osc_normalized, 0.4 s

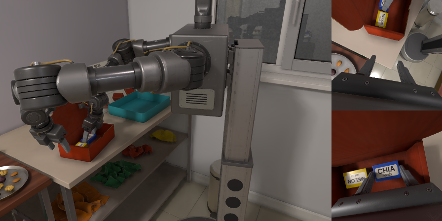R 580 -17 27, 35 -2 -94, -6 -100 0, 69. L 549 250 130, -2 -41 -91, -100 6 -1, 60. Base. Camera -32 982 649, 20 -89 -40, -98 -22 -1

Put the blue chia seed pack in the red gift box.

[0.000, 0.002, -0.005, 0.000, 0.000, 0.000, -0.52, 0.000, 0.000, 0.000, 0.000, 0.000, 0.000, -0.09, 0.000, 0.000, 0.000]
